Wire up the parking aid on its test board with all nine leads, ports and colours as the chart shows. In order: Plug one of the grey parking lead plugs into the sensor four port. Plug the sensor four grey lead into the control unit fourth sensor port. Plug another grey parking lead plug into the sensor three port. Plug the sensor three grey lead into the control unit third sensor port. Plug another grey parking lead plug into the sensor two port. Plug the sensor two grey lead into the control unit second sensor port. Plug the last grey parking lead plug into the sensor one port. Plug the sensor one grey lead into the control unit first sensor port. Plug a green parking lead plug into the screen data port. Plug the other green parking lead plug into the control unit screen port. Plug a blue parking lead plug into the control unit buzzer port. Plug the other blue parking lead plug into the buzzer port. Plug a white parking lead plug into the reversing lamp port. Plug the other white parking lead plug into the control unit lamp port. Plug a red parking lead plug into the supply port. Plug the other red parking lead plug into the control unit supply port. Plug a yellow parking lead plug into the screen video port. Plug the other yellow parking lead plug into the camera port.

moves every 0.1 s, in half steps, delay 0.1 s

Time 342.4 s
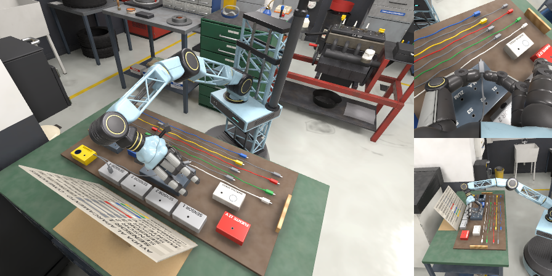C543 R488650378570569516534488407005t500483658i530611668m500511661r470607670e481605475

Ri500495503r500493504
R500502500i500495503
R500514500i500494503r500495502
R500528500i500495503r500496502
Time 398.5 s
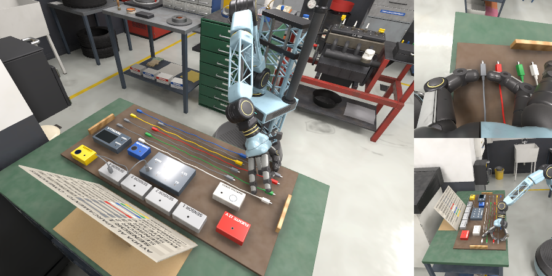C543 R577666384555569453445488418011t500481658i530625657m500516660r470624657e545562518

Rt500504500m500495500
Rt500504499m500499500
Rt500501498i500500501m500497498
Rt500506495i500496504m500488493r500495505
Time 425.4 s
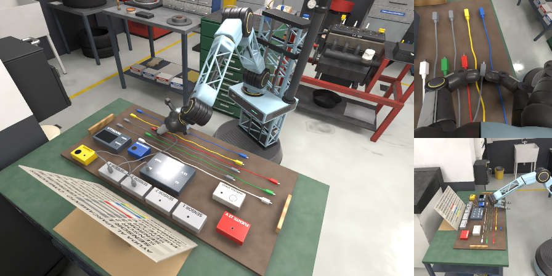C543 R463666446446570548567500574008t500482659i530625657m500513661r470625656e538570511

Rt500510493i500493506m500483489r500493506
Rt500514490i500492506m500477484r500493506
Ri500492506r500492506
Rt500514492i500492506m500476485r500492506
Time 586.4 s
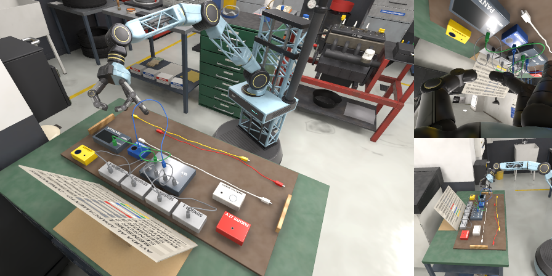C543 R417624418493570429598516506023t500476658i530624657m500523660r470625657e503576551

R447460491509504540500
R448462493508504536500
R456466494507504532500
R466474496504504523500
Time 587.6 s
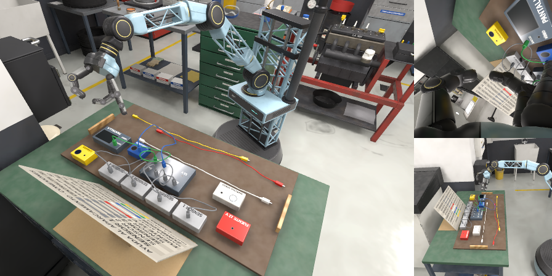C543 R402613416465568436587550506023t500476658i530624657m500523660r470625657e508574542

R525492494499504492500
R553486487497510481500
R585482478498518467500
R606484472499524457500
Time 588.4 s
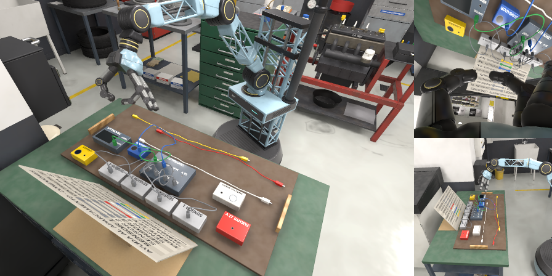C543 R438608408485580442597502477023t500476658i530624657m500523660r470625657e522566536

R630492466510536443500
R626496467512538443500
R624498467514538444500
R624496467516538446500
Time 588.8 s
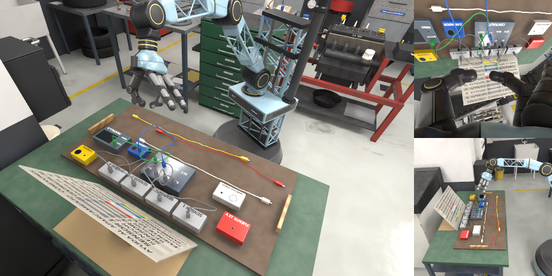C543 R461607402501586449584472454023t500476658i530624657m500523660r470625657e527565531

R623498469520538447500
R621500469522540447500
R619502468524540447500
R621504469525538450500
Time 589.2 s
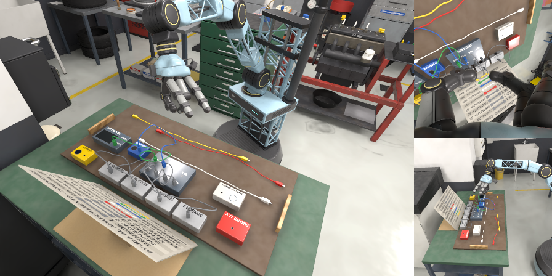C543 R487607395520588458553454429023t500476658i530624657m500523660r470625657e531566524

R622506467529538452500
R624508467531538453500
R624516467533538453500
R626522467534538455500
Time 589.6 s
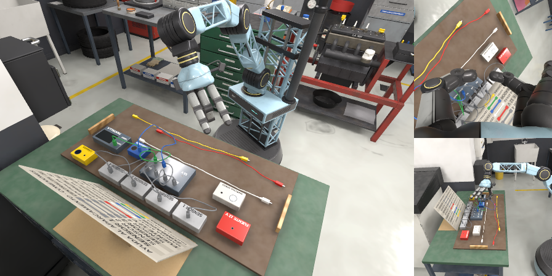C543 R513608389539586467514459410023t500476658i530624657m500523660r470625657e535568515

R628530466536536456500e525514460
R632538466538534458500
R630552468537532462500
R625560469537530466500
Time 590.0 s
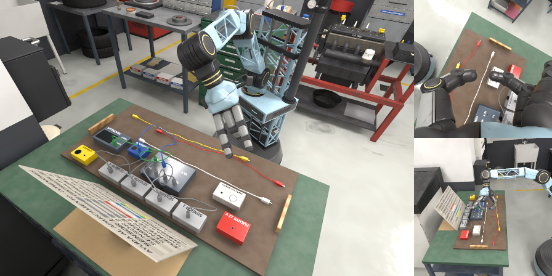C543 R543616381558578478478489403023t500476658i530624657m500523660r470625657e542572506

R619572470534526469500
R611584471531522473500
R598598475524518478500
R585602478519514483500
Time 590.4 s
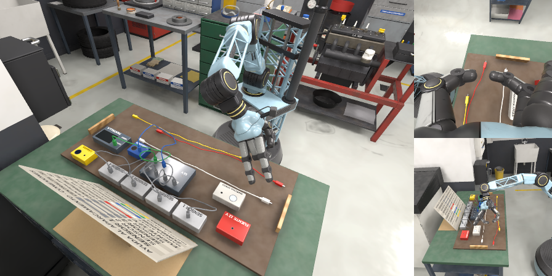C543 R565630376569571484463515408023t500476658i530624657m500523660r470625657e545574500

R564596485512508490500
R546586490505504495500
R523562496
R506544499
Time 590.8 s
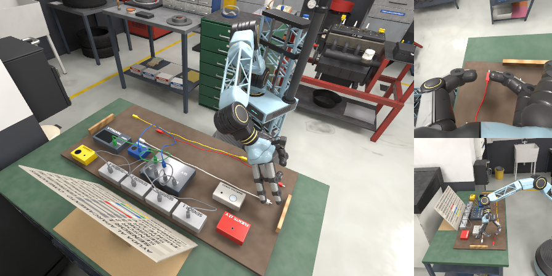C543 R578650373573567486460525412023t500476658i530624657m500523660r470625657e546579495

R498528500
R500520502
R504508511
R509502518
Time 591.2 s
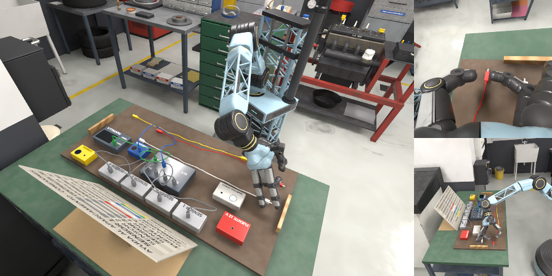C543 R578655374573567486460524412023t500476658i530624657m500523660r470625656e545579495

R512498522
R514500523
R512500524
R514500525
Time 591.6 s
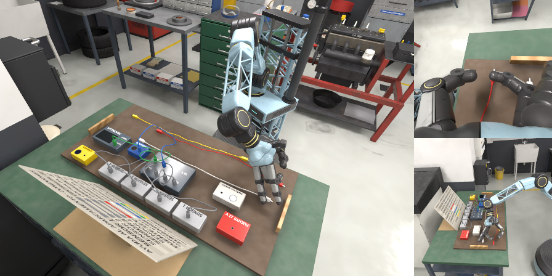C543 R580655378572567485460523411023t500476658i530624657m500523660r470626656e546576498

R512500524
R512498522
R506482511
R496464497
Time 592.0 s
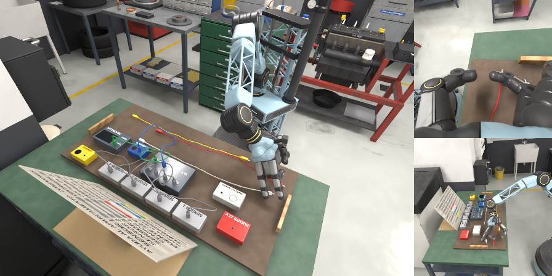C543 R583654382572567485460524412023t500476658i530624657m500523660r470626656e547572501

R480454478491496503500
R460460460481490507500
R440478439467484512500
R430500427459482513500
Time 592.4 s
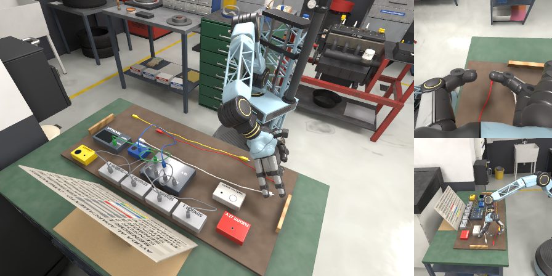C543 R577646376571568482463514408023t500476658i530624657m500523660r470625657e547573501

R437530434463484512500
R452550451474490510500
R471554468485494505500e487530479
R484546485491498503500
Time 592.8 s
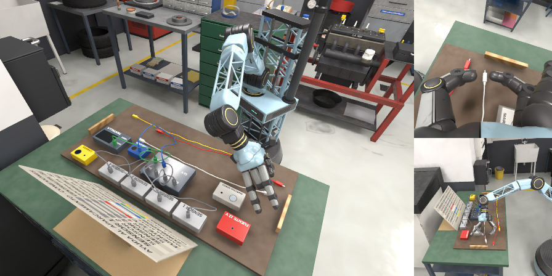C543 R565654363567569474474490404023t500476658i530624657m500523660r470625657e540584493

R495528493
hold
R500502500
hold
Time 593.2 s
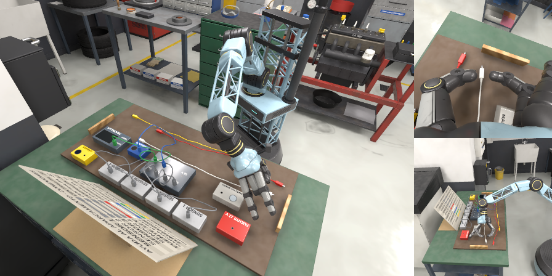C543 R564658362567569473474488404023t500476658i530624657m500523660r470625657e540585492

hold
R500518498500498500500
R500536498500496500500
R500544498
R500534500
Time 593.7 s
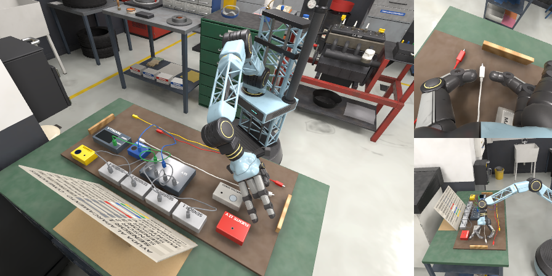C543 R564664362568569474475488404023t500476658i530624657m500523660r470625657e538587491

R500520500
R500510500
hold
hold
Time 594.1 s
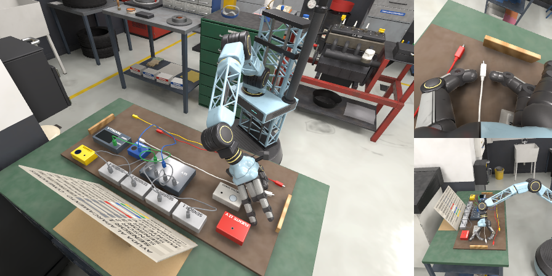C543 R564666362568569474475488404023t500476657i530624657m500522660r470625657e538588490

Rt500501501m500498500
Rt500504500m500495500
hold
Rt500504500m500495500
Rt500503500m500495500
Rt500503500m500495500
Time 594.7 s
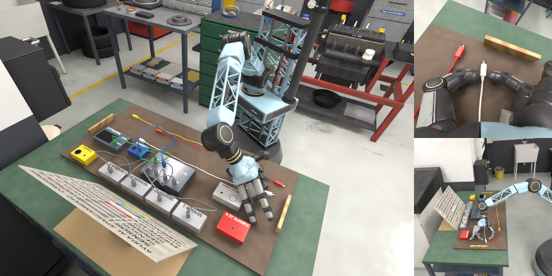C543 R564666362567569474475488404014t500479658i530624657m500517660r470625657e538588490

Rt500504500m500495500
Rt500504500m500500501
Rt500499500m500499500
Rt500504497i500497503m500490494r500497502
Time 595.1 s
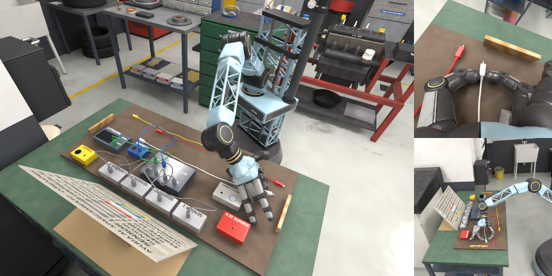C543 R564666362567569474475488404009t500482658i530624657m500514661r470625657e538588490

Rt500510494i500493506m500481488r500494505
Rt500514491i500493506m500477484r500493506
Ri500492506m500478486r500493506
R500494500t500515492i500492506m500477486r500492506
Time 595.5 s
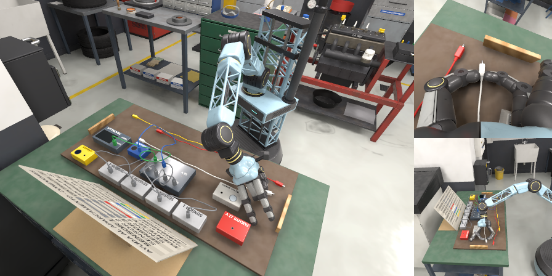C543 R564666362567569473475487404005t500482657i530618662m500511659r470623659e538588490

R502486500i500492506
R504478501i500492505m500477485r500492506
R504472499t500514492i500492505m500479486r500492506
R502470498t500510494i500492505m500484490r500492505
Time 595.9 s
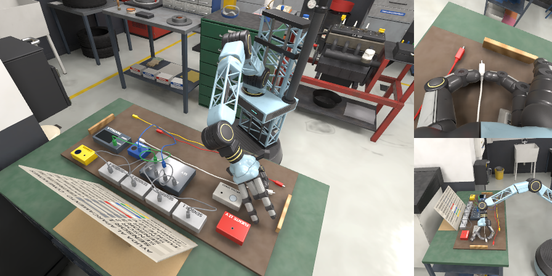C543 R564663362567569474475488404005t500483657i530608670m500511660r470614665e539587491

R502470500t500507497i500492505m500489494r500492505
R502474500i500493504r500492505
R502480500i500496502r500492505
R502490500t500507496r500492504
